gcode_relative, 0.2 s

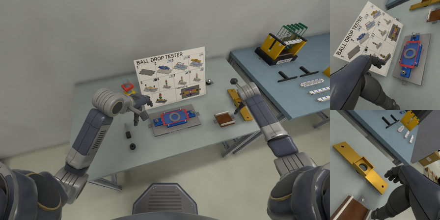R 537 -437 96, 0 0 -100, 39 -92 0, 88, tips 15 -5 124, 21 99 125, 4 98 125, -13 99 122, -28 98 106. L 443 98 203, 0 0 -100, -89 46 0, 96, tips 15 12 123, 24 -106 124, 6 -106 126, -10 -40 66, -21 -39 59. Base. Head 0 56. Camera 105 -1 735, 56 0 -83, 0 -100 0

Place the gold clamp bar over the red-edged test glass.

T1 G91 G1 X0.7 Y-23.3 Z-0.9 A0.4 B0.0 C-5.0 S88.3
